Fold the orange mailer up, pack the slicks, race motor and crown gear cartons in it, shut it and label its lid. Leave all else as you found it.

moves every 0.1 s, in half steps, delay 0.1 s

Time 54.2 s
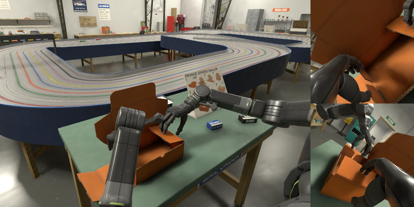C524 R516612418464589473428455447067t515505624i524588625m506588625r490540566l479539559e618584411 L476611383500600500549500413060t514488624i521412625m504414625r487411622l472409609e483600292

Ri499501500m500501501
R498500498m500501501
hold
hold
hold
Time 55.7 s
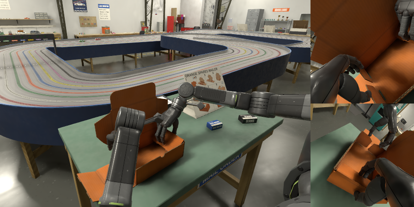C524 R516619418499600499422499437040t515520624i524574625m506576625r490540564l478540557e607574414 L476611383500600500549500413060t514488624i521412625m504414624r487411622l472409609e483600292

R507504503505500495500t501506500i500496500m500496500r500501499
R507502503
R507502505i499495499m500495499
R507502505t500503499i499494499m500495499
Rt500503499
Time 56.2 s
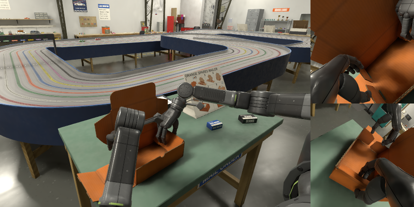C524 R518621419501600501422502437030t516526623i523571625m506572625r490541563l478540557e607574414 L476611383500600500549500413060t514488624i521412625m504414624r487411622l472409609e483600292

Ri500495500
Rt500502500
Rm500497500
Rt500502500i500495499m500497500
Rt500502500m500497500
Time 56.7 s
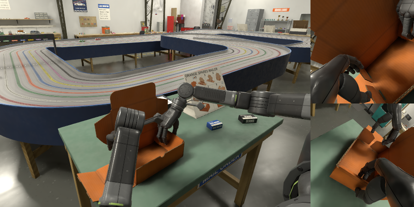C524 R518621419501600501422502437027t516528623i524570625m506570625r490541563l478540557e607574414 L476611383500600500549500413061t514489624i521412625m504414624r487411622l472409609e483600292

R500498500t500502500i500495499m500497499 L500498500500500500500
Rm500497499
Rt500503499m500497499
R502498498t500505499i499496500m500497500 L501502496
Rt500506499i499495500r500500499l501500499
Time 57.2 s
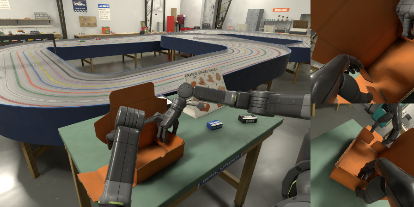C524 R518621420501600501422502437024t516529623i524568625m506568625r490541563l478540557e607574414 L476611383500600500549500413066t515493624i521412625m504413625r487411622l472409609e483600292

Rt500507498i499494499m500496499 L501504496t500502500m500499501
R501498496t501509498i499493499m500495499 L501516494498500498500m500499501
Rt501510497i499493498m500494498r500500499l500500499 L503524493
R504500497t501511497i499493498r500500498 L503526493m500498501
R504502501t502513497i500492498m500494499l500500499
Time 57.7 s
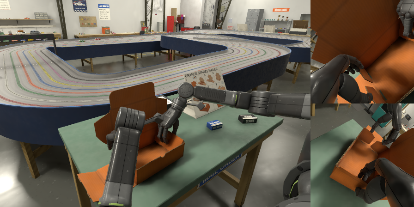C524 R518621419501600501422502437021t515530623i523565625m507566625r490541561l479540555e607574414 L476611383500600501549501413066t514493624i521412625m504412625r487411622l472409609e483600292

Rt502514496m499494498r500501498l500501498 Lt502503501
Rt502514496i499491498m499493498 Lm500498501
Rt502515496i498490497m499492497r500501498l500501498
Rt502512497m500493498r500501497l500501498 Lt503504500
Rt502509498i499493498m500495498
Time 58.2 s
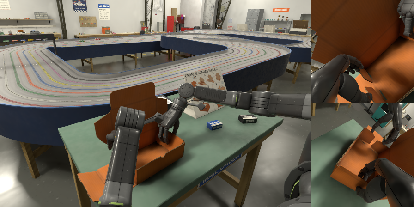C524 R519621420501600501422502437019t515532623i523565625m506566625r490542558l478541553e608574414 L476611383500600500549500413066t513493625i521412625m504412625r487411622l472409609e483600292

Rt502510497m500494498 Lm500497502
R504498501496500503500t503519493i499488496m500490496 Lt504505500
R509496504493502507500t503520492r499500500
R511498504495502507500t503521492i499486496m499488496r499500501 Lt504505500
R507496503499500504500t503520492m499488495l501499501 Lt504505500
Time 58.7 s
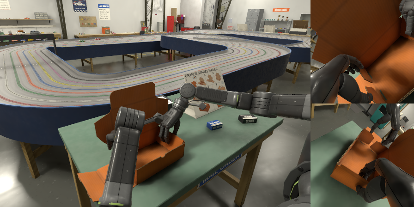C524 R520621420497600498422497438015t515535622i524565625m506565625r490542558l478542552e610575414 L476611383500600501549501413066t514494624i521412625m504413625r487411622l472409609e483600292

R503498504t503520493i498484495m499487495 Lm500495502
R500502502t503520492m499486494
Rt503521492i497483494 Lt504506500
R500502502t503522491i497483494m499486494r500500499l500500499 L503526493m499494501
Rt504523490m500485493
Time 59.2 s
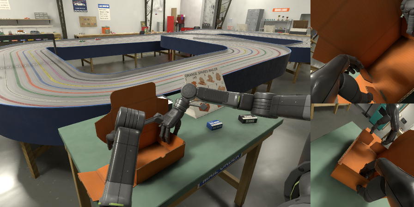C524 R520621420497600498422496437014t516535622i524564625m506565625r490542558l478541552e610576414 L476611383500600501549501413066t515493624i521412625m504413625r487411622l472409609e483600292

Rt504524489i497482493l500501499 Lt504507500
hold
Rt504525489i497481493m498484493 Lt504508500m500495501
Rt504526488r500501499
R500500502t504527487i498480492m499483492
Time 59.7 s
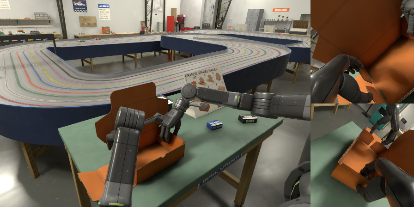C524 R520621420497600498422497437013t515536622i523564625m505564625r490543557l478542552e610576414 L476611383500600500549500413067t515493625i521412625m503411625r487411622l472409609e483600292

Lt503509499m501496501
hold
Lt503509499
Lm500497502
hold
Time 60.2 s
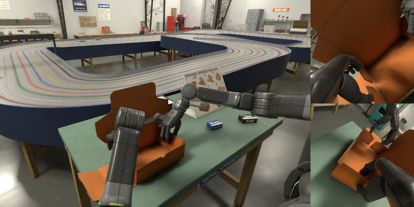C524 R520621420497600498422497437012t516537622i524564625m507564625r490543557l478542552e610576414 L476611383500600501549501413071t516497624i521412625m504410625r487411622l472409609e483600292

Lm500498502
hold
Lt501502500
Lt501501501m500499502
Lt500499501
hold
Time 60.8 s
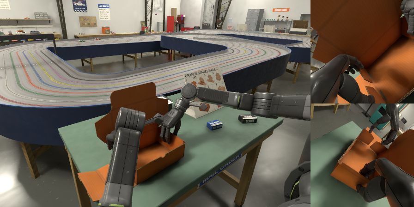C524 R520621420497600498422497437012t516537622i524563625m507564625r490543557l478542552e610576414 L476611383499600501549502413073t516499624i521412625m504410625r487411622l472409609e483600292

Lt500498500
Lt500497500
Rt502515495i498489497m499490496 Lt500496500m500500501
R502496498498502500500t500501500i500499500m500499500 Lt500495500
R503496495t500499500i500501500m500501500
Rt500499500i500501500m500501500 Lt500494500m500501501
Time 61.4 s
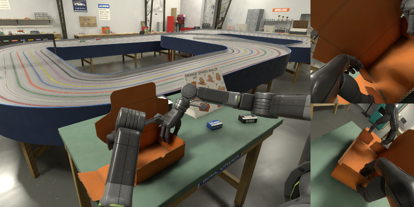C524 R520621420497600498421496438017t516534623i525566626m507566626r490543557l478542552e611576414 L476611383500600501549501413072t515499624i521412625m504411625r487411622l472409609e483600292

Rt500499499i500501499m500501499 Lt500493501
Lt500493501m500500501
Rt501499499i500500499m500500499 Lt500493501
hold
Rt500495502i499500500m499500500r500497508l501498507 Lm500497501
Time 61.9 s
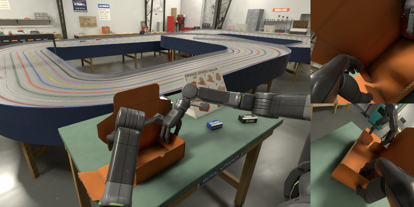C524 R520621420497600498421496438020t516533622i525568625m507568625r490543557l478542552e611576414 L476612383500600500549500413064t514492624i521412625m504414625r487411622l472409609e483600292

Rt499500501i499497499m499497499 Lm500496501
Rt500509499i498492499m499492498r500498505l501499504 Lt501499500m500495501
R502500500500502500500t502523492i498486496m499487495r500501499l500500498 Lt501500500
R504500499t503529487i498483495m499484493r500500497 Lt501501500m499495501
Rr500500497 Lm499494501
